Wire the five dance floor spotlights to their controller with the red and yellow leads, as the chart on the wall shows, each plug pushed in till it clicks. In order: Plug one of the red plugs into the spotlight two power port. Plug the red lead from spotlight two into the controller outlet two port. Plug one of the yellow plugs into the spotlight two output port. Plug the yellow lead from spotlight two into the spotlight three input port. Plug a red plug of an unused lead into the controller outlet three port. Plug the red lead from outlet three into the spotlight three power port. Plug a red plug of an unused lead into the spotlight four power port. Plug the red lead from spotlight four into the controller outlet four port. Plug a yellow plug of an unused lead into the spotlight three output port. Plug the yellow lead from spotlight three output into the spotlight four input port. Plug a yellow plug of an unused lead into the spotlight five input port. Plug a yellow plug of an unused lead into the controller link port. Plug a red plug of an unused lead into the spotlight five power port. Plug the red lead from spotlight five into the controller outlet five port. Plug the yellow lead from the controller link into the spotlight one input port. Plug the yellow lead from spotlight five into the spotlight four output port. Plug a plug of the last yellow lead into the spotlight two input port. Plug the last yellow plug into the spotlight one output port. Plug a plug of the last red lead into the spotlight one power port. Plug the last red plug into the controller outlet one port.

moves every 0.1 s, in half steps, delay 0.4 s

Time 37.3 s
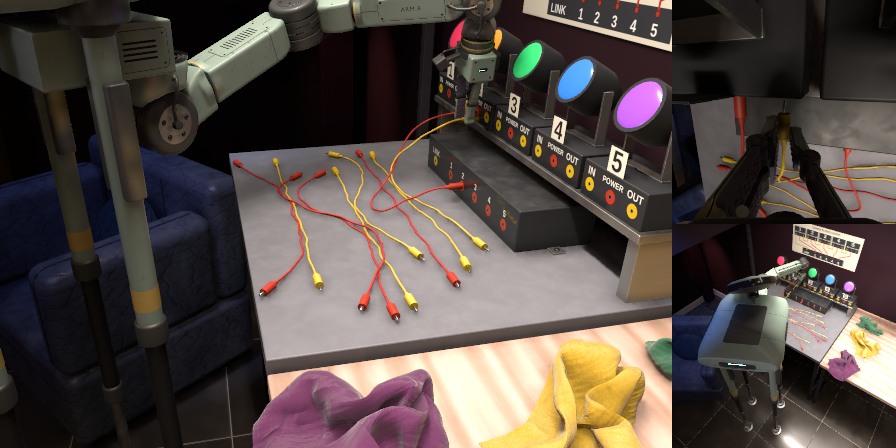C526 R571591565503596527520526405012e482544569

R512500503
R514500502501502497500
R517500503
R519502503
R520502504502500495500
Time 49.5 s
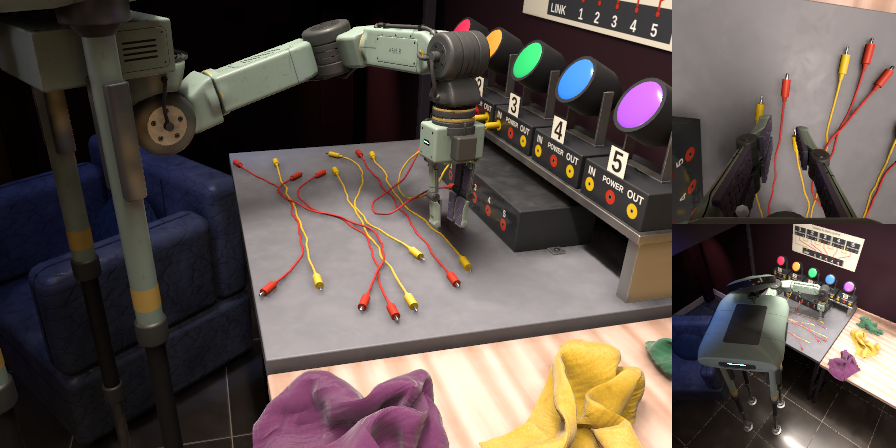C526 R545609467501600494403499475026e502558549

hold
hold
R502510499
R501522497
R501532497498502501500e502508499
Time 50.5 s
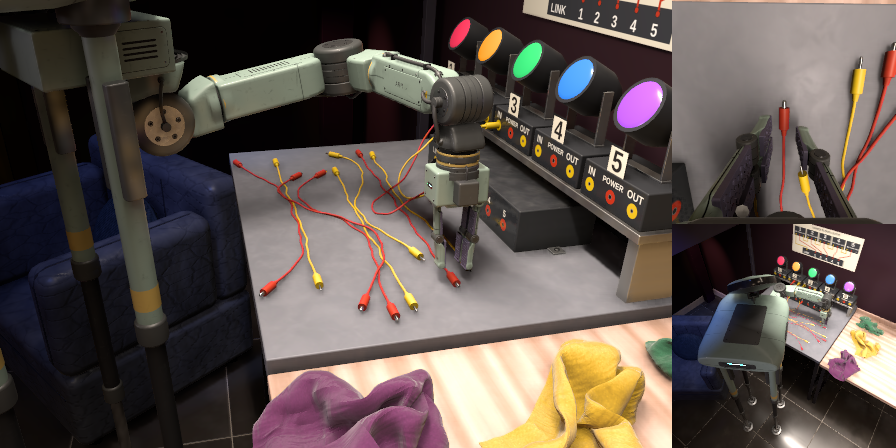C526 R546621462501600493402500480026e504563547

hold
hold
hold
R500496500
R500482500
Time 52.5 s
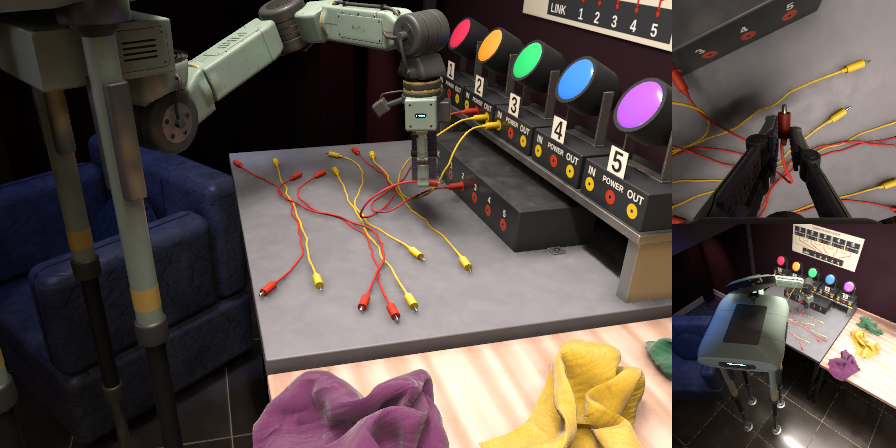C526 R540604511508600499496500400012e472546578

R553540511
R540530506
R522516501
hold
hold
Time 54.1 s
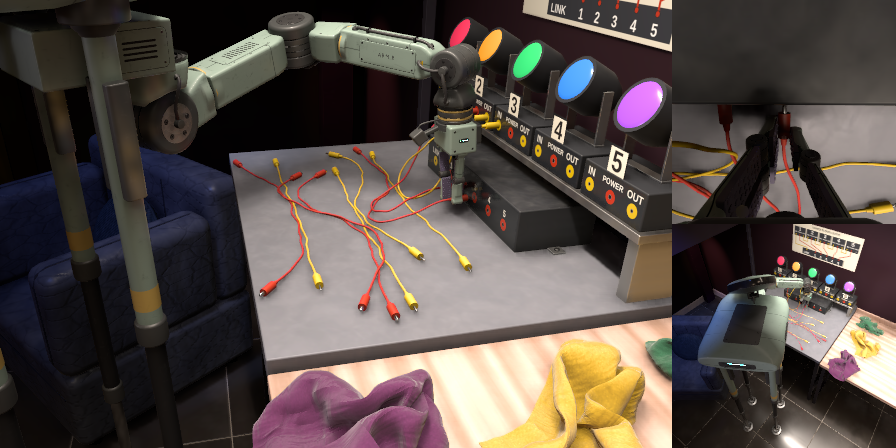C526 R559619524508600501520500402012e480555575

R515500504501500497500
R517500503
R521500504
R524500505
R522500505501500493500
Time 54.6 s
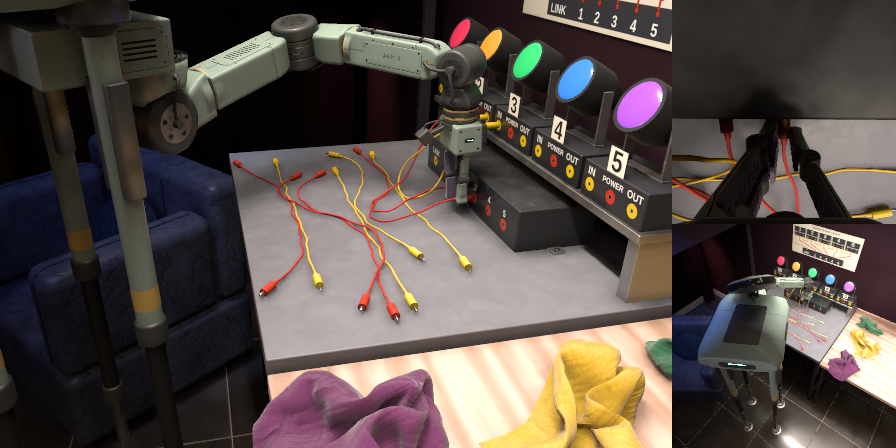C526 R561619525507600501520500402012e482556574

hold
hold
R508500503e495492502
R500500500499500494514e490490507
R500500500
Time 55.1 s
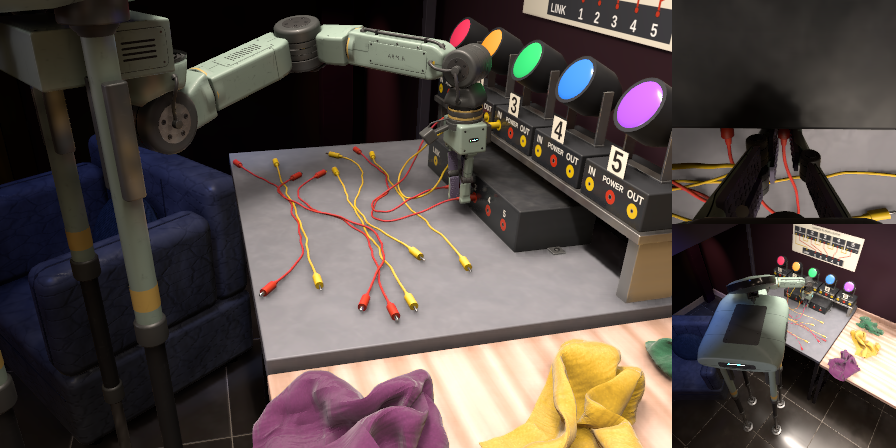C526 R563619525506600502520500402012e483556573

hold
R498500501
R496500500
R486492498
R469480494
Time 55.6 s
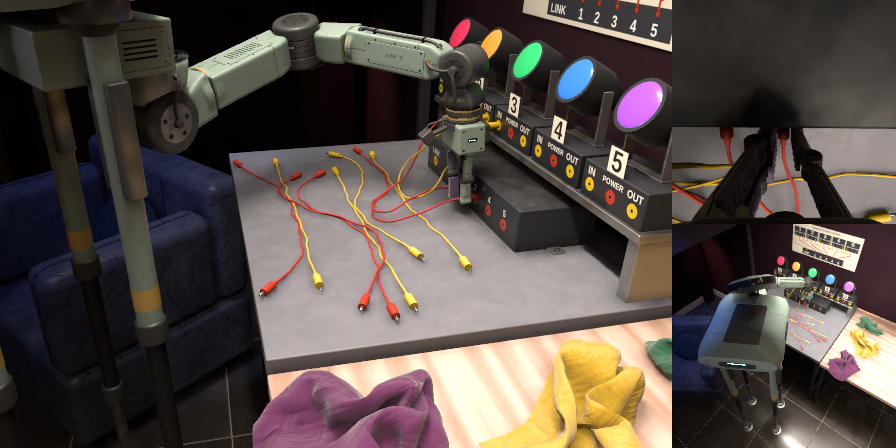C526 R563619525508600501521500402018e482555573

R447464489
R428454486
R417450491501496502500e447460524
R416450503501490502500e443478530
R425458543500470500500e430498540
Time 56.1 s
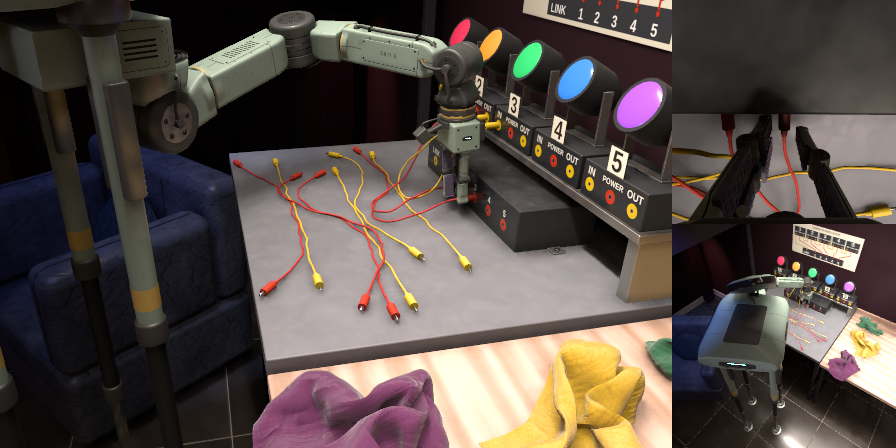C526 R559617524509600502520500402026e479554575

R437468585499448498500
R451478614500436500500
R458482626502430499500
R462490629504428498500e416482523
R463494631504428498500e421482516
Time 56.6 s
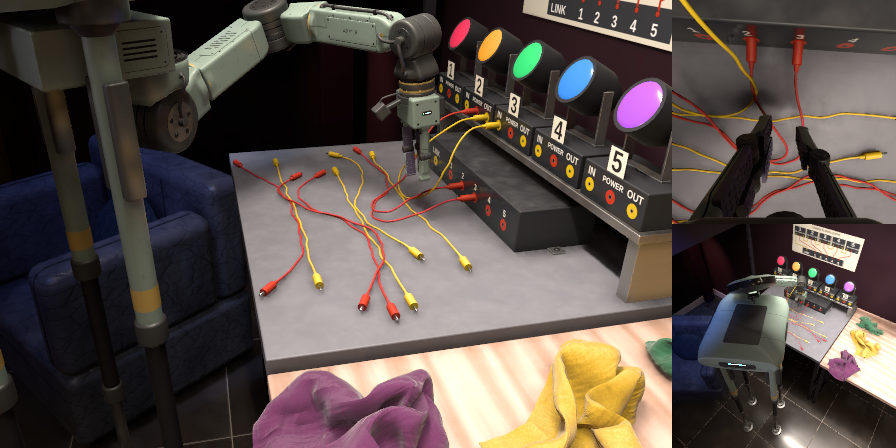C526 R539605526510599503530500405026e465548583

R465498628504428498500e432484509
R467502627504428498500e446506511
R468510629504426500500e459528516
R470516628504426500500e468524512
R469520630504424500500e476510506
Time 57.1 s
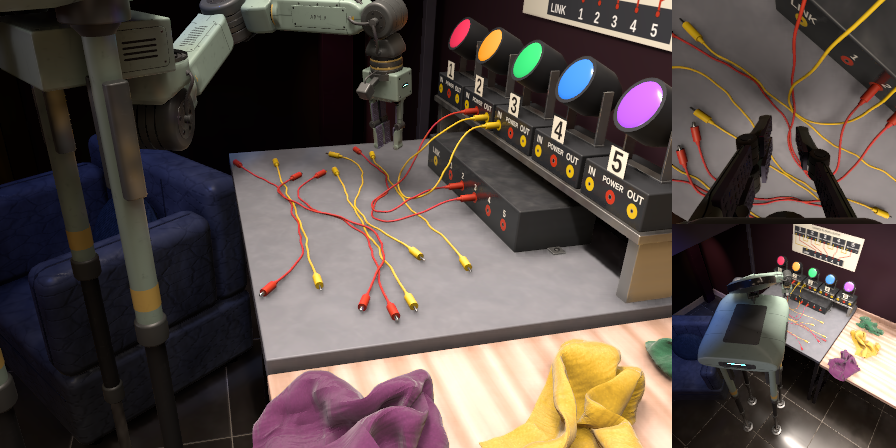C526 R527601561508599511584500445026e438544592

R471524625504426500500e484506503
R477538605504442500500e494514505
R480552588504458500500e497524508
R488550556503478501500e499524507
R493544529e498520505
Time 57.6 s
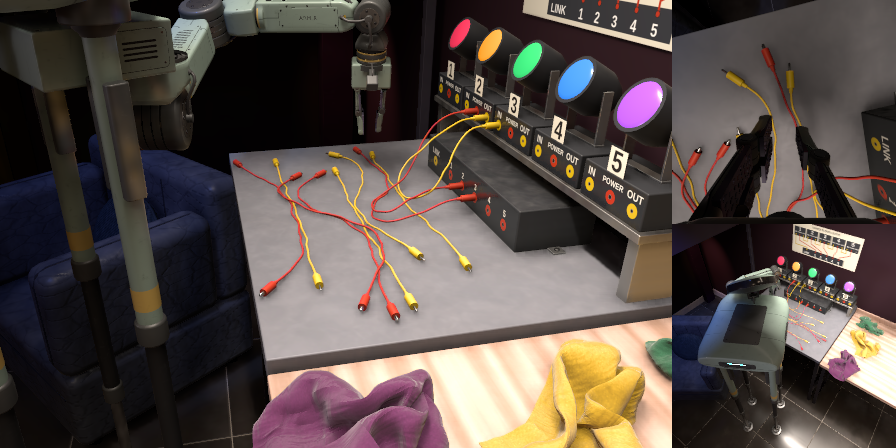C526 R519604595498599516600500510026e430549594

R500524509
hold
hold
hold
hold
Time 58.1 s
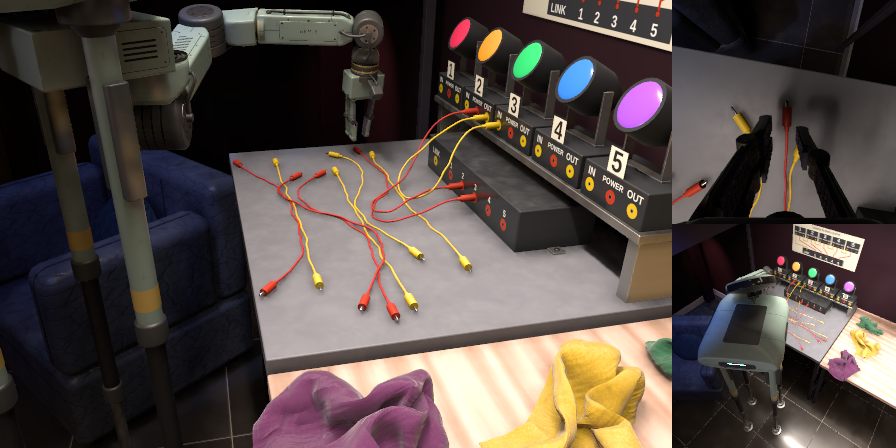C526 R516616612493598516593500536026e429554596

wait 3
R504510498500500500496
R505522498
R505532498
R502534499
R502530499
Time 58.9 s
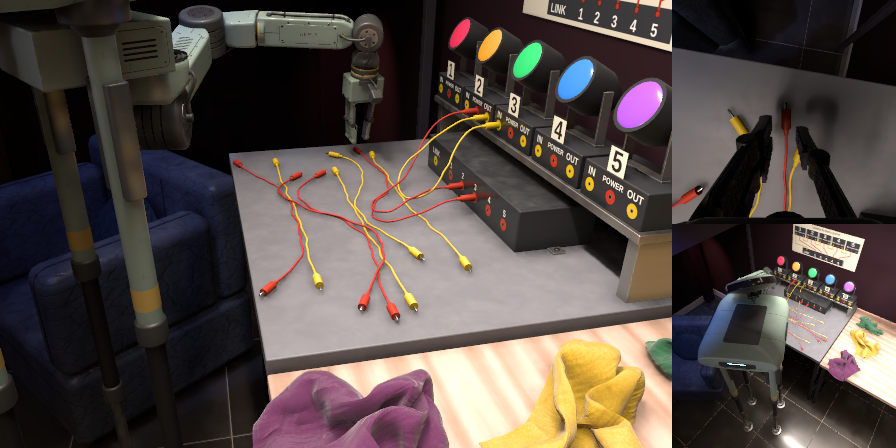C526 R516616612494598517593500536026e429554596

R502524499500502500478
R500514500
hold
hold
hold
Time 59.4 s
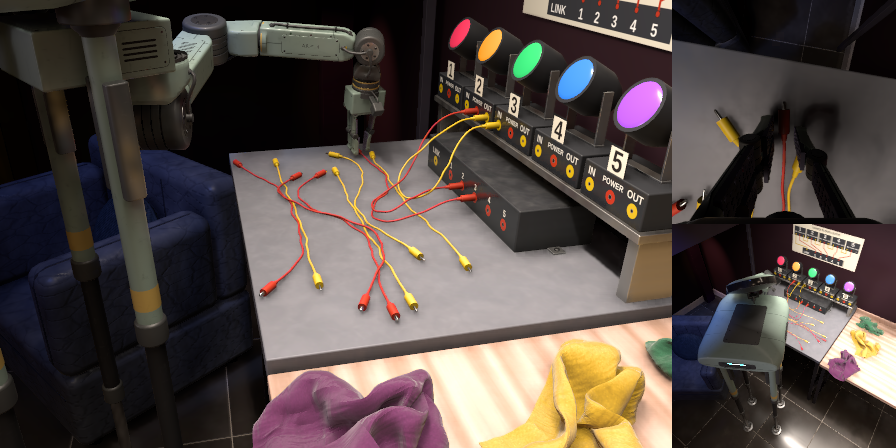C526 R517624611493598517593500536021e430558597

hold
R500496500
R500482500
R502464499e500478496
R503440497500502500500e499466492
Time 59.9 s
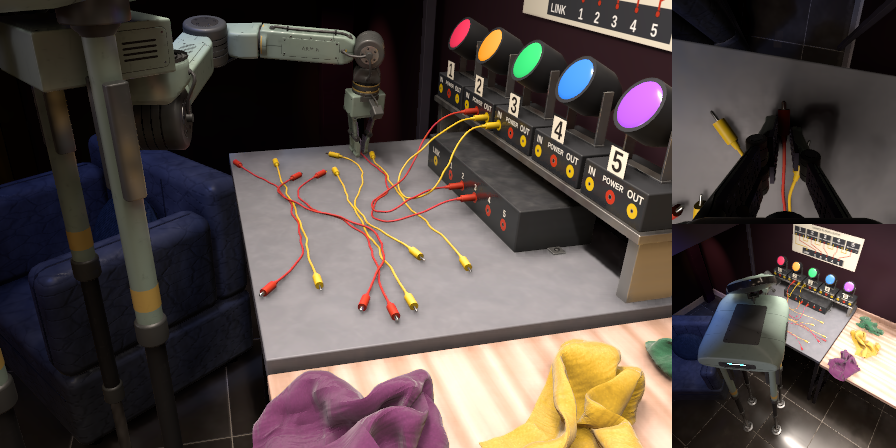C526 R517625611494598517594500535012e430559597

R502422486500508500500e498460490
R507418457500526500500e500460489
R516424425500544500500e500462489
R521434401500560500500e506468489
R526440387500570500500e511474491
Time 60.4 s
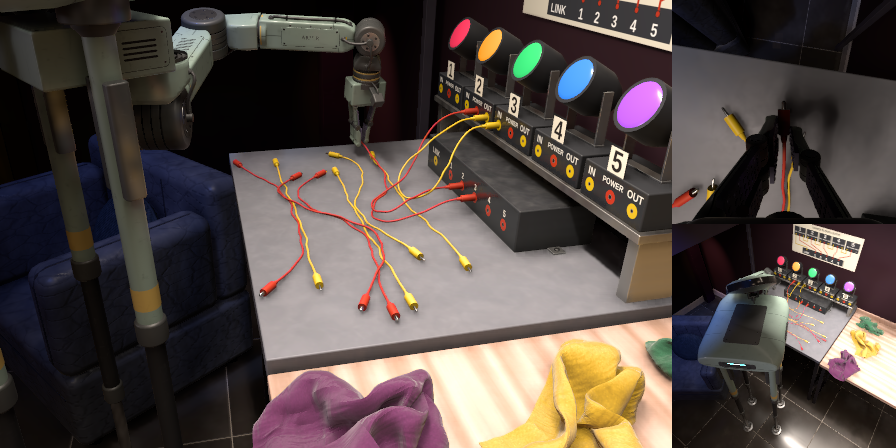C526 R517616611494598517594500534012e430555596

R531450385498572501500e525484491
R540456385498572501500e542488490
R555464388498572501500e559494489
R567470391500572500500e572496485
R576478400500568500500e581500481
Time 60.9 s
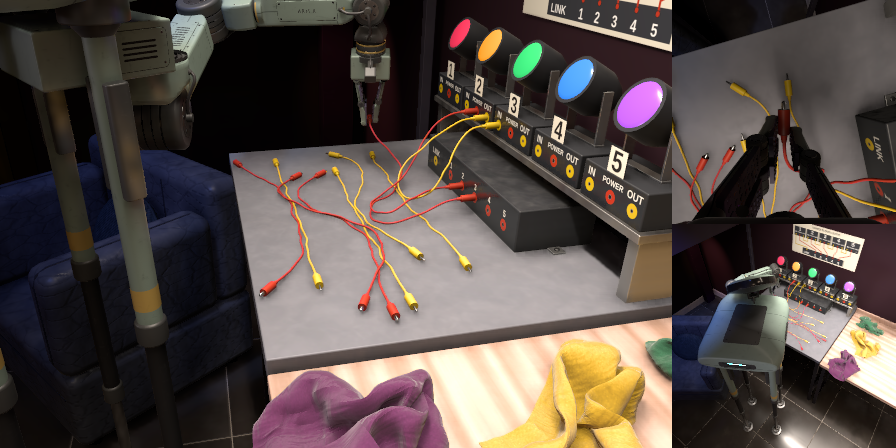C526 R522597588503598519599500486012e431546593

R584484405500566500500e588506476
R592490408499566498500e596512470
R595494413499564498500e595514464
R598496421499560498500e595516457
R599500431499552498500e590514451
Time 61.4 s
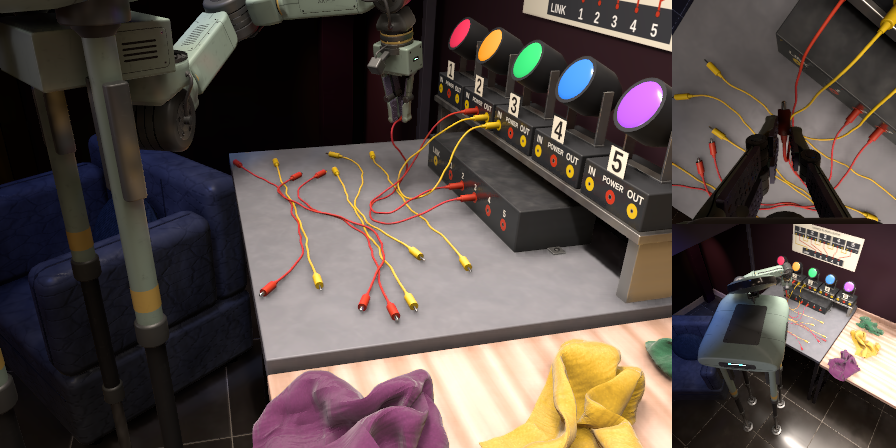C526 R540588557513598512567501425012e452544588

R595508457499536498500
R588514487501520497500
R570514504501508497500
R550512508
R526506508
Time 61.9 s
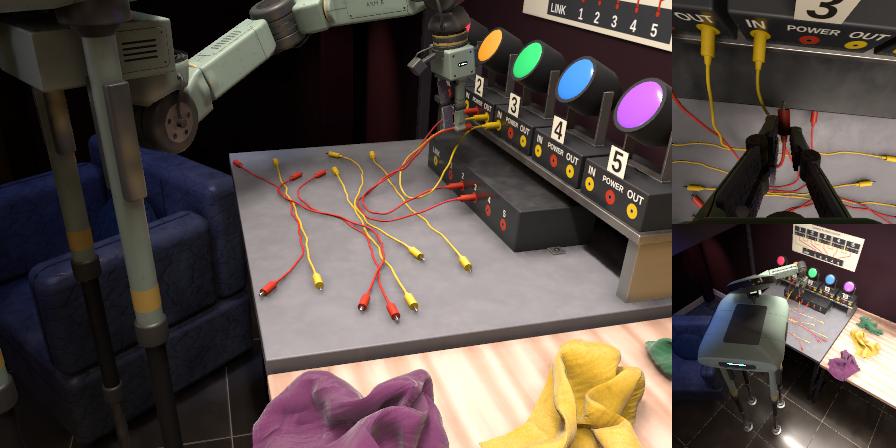C526 R562588539517598504526500403012e472547578

hold
hold
hold
hold
hold
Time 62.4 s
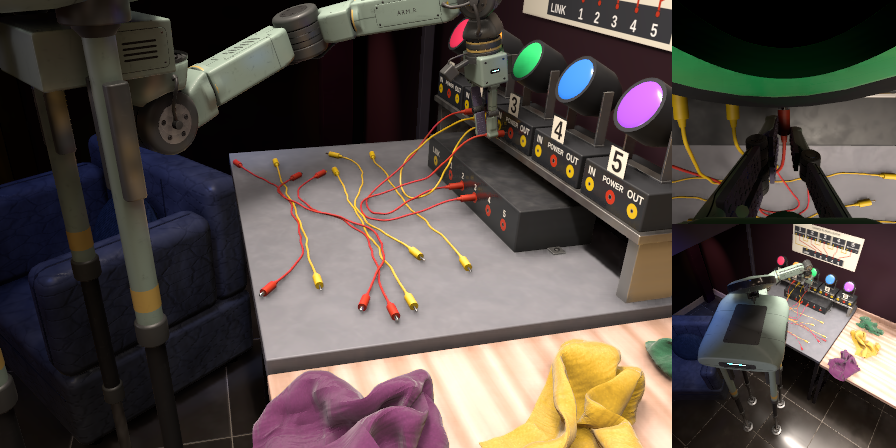C526 R576590539518598504520500402012e484550570

hold
R499500503
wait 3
R502502499
R507502501
R510500502
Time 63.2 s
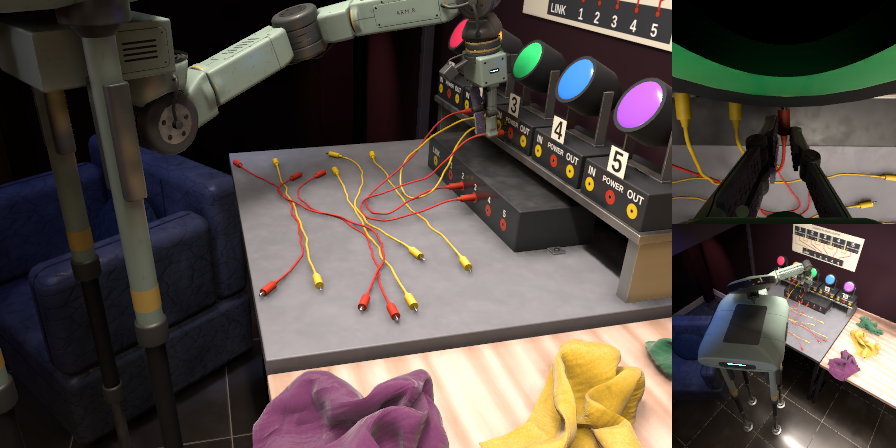C526 R576590539518598504520500402012e483550570

R512500501
R512500501
R512500501
R512500503
R515502504501500497500
R518502505
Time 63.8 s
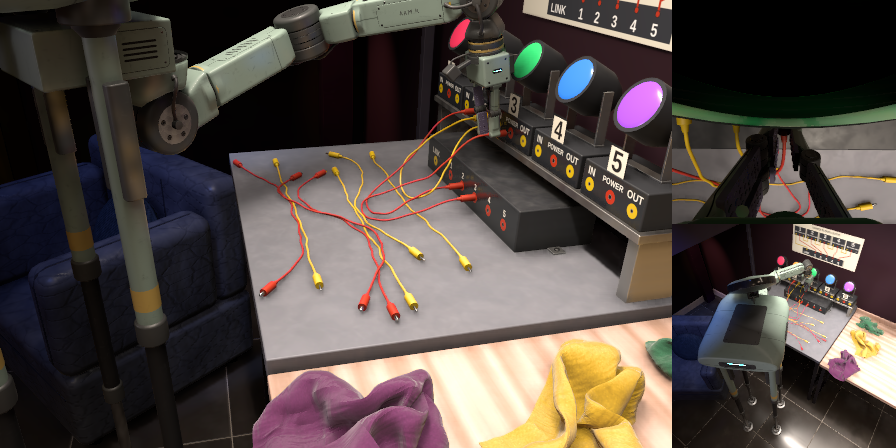C526 R578591539518598504520500402012e485551569

R520502504500500496500
R520502504
R522504505
hold
R520504506501500493500
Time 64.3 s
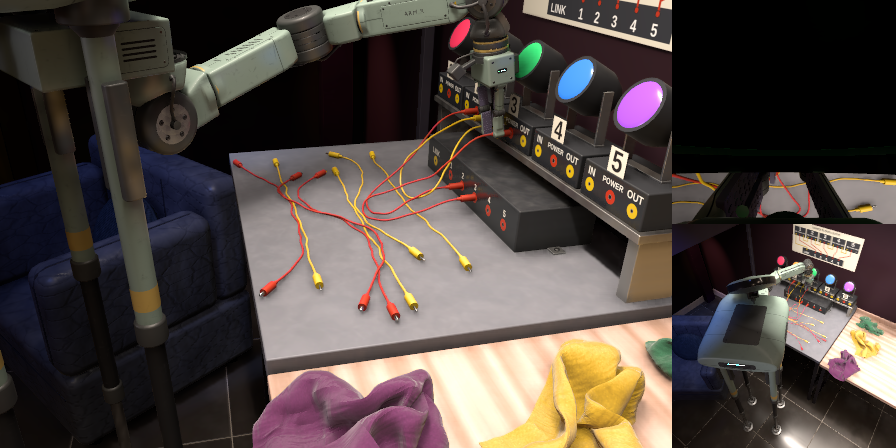C526 R580590540517598504520500402012e486551567

hold
hold
R508504503e490490507
R500504500501500493514e486492513
R498504501
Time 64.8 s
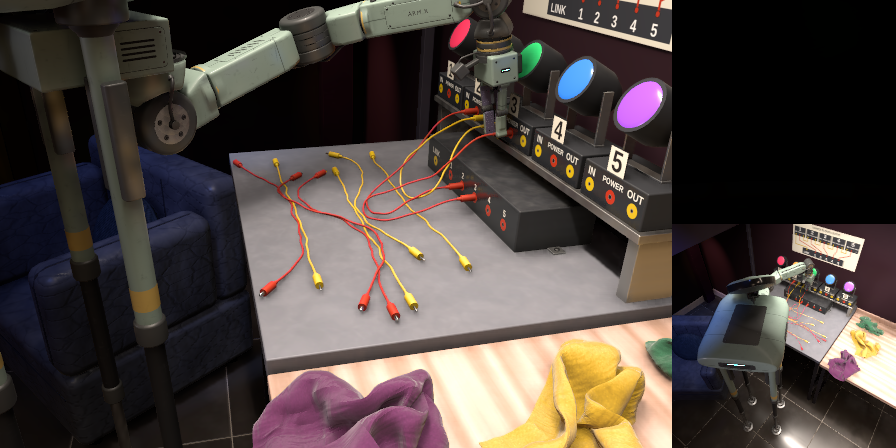C526 R581590540517599503520500402013e488551566

hold
hold
R497496499
R488488497
R471478493
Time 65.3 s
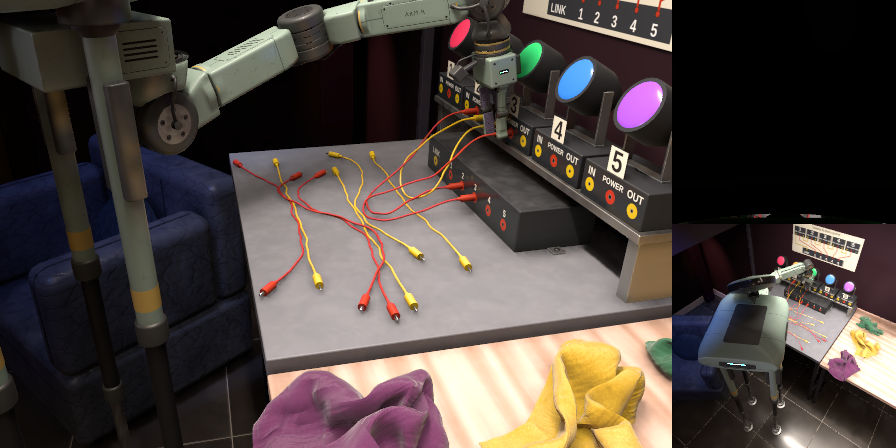C526 R581591540519598504520500402020e486551568

R451468483500504500500
R440466468500514500500
R431478439501536502500e468484521
R426494408499556503500e477494517
R425504391499568503500
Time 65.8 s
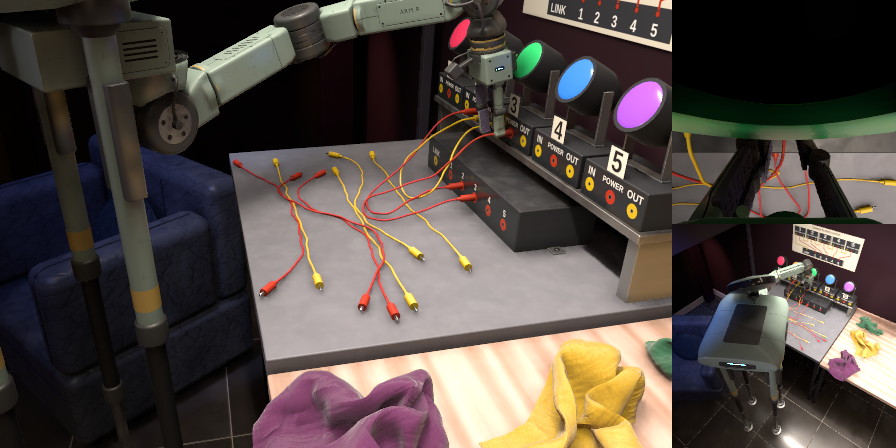C526 R578589539520598504520500402026e484549570

R425508387499572503500
R423512383499576503500e513520499
R423514383499576503500e520518491
R426520384499576503500e528524485
R429526387501574502500e538526476
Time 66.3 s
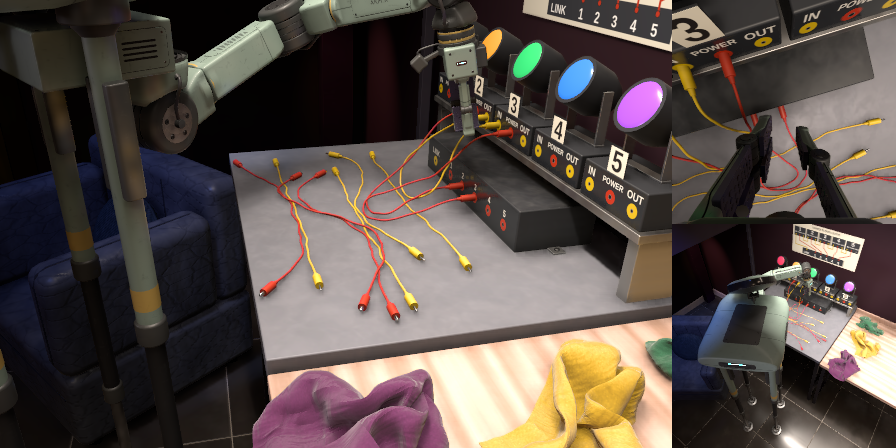C526 R560584522520598497485500401026e477548575

R429534385501576502500e546528466
R430536389501574502500e548528461
R430542389499576503500e552532455
R434546392499574503500e555534447
R433552390499576503500e558534434
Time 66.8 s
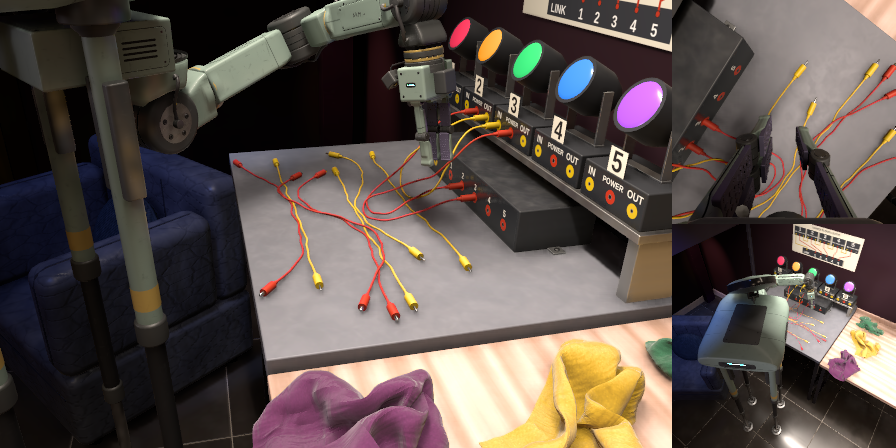C526 R538590489513598486422501437026e485554571

R437552395500570500500
R446558408500558500500
R457564429500540500500
R471560454498522501500
R484546474e509516485
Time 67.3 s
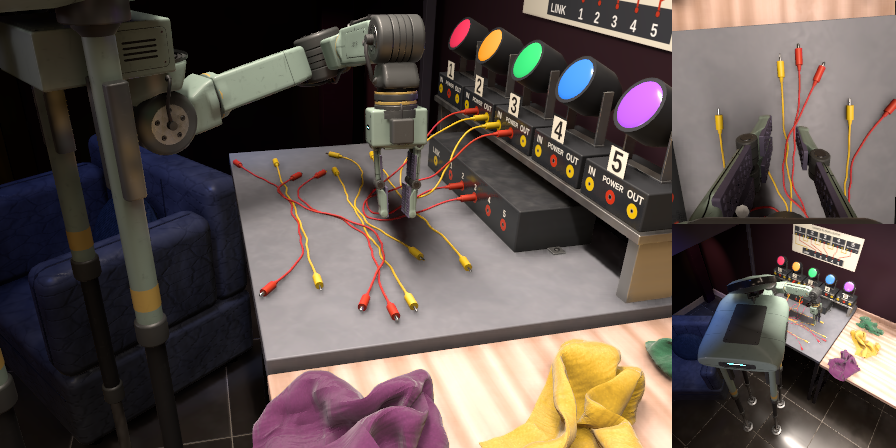C526 R522600464501598482400500494026e496561559

R496524491e502504495
R499508498e500502500
R501500502500500500500
hold
R500502500
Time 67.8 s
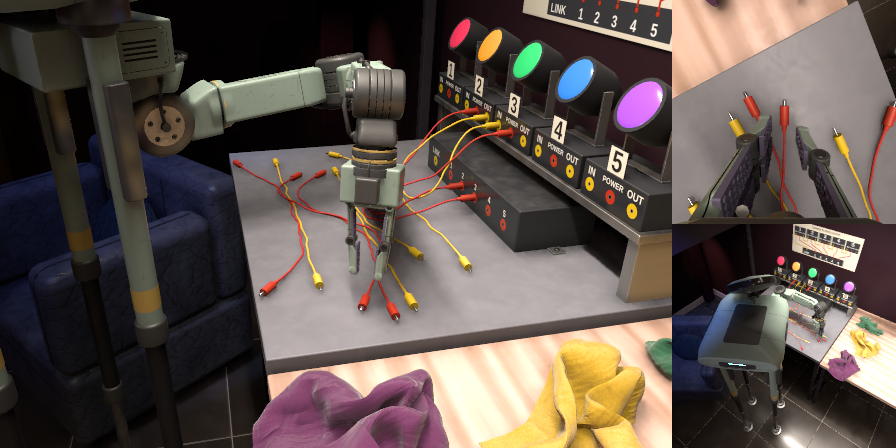C526 R512615447495598483404500526026e504569546

R500510500
R500522500
R503530501
R502532499
R500530500
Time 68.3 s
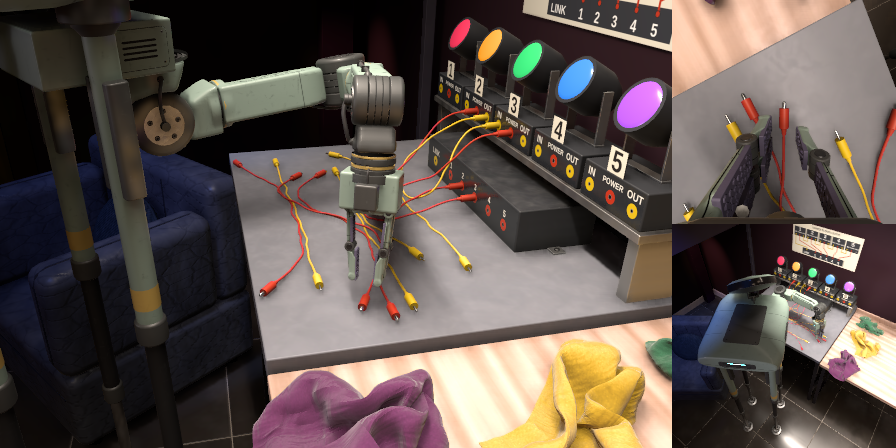C526 R511616447495598483403500526026e504569546

R498524501
R500514500
hold
hold
hold
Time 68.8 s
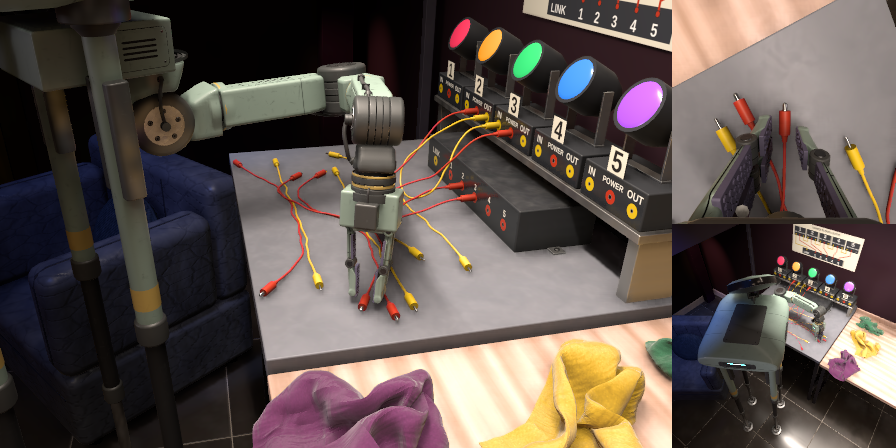C526 R512624447495598483403500526026e505573547

hold
hold
hold
hold
R500502500501500502489
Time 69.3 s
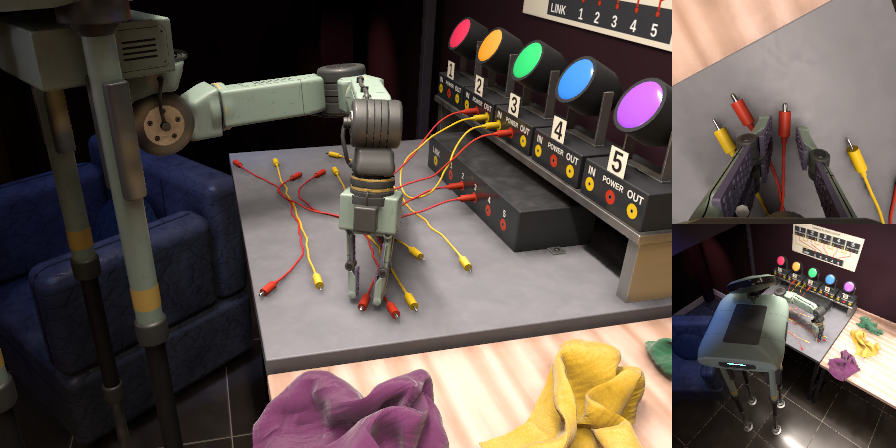C526 R512624447496598483403500526026e505573547

R500498500
hold
hold
R500502500
R500506500
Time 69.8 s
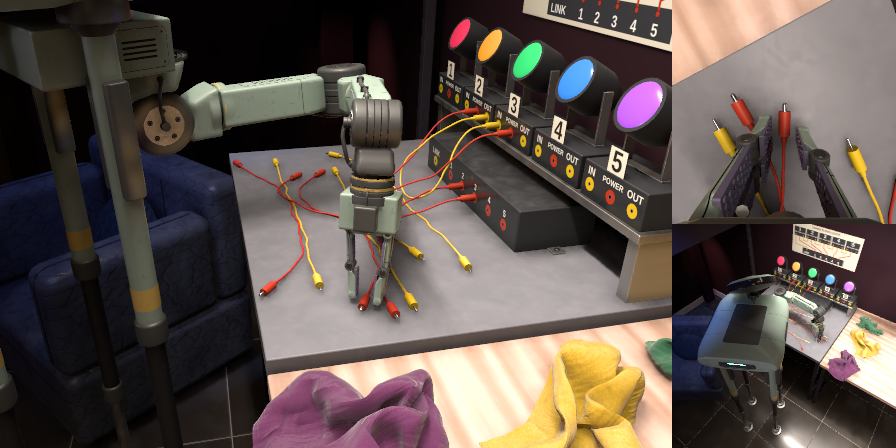C526 R512624447496599483403500526023e505573546

hold
hold
hold
R500500500500500500485
hold
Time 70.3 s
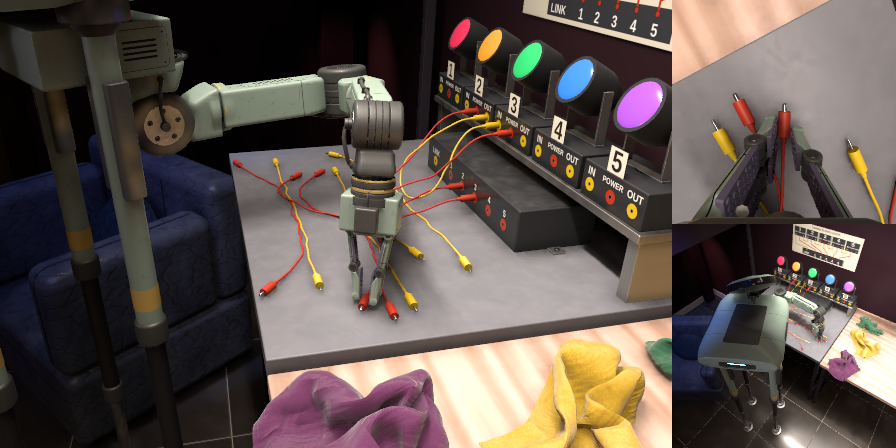C526 R512625447495598483403500526015e505574547

hold
hold
hold
hold
R500490500
R500474500
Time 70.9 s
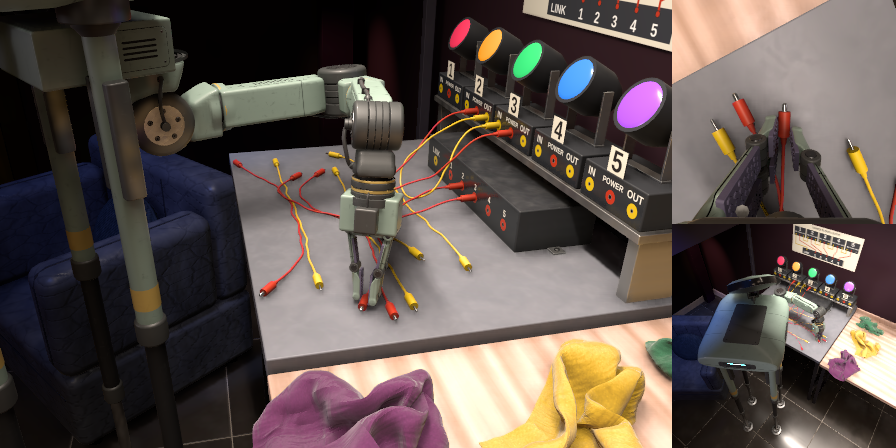C526 R512625447495598483403500526012e505574547

R506452504500496500500e497470503
R513430509500488500500e493458510
R530418528500470500500e485452520
R554420548500446500500e475454537
R575430565498426501500e468456545
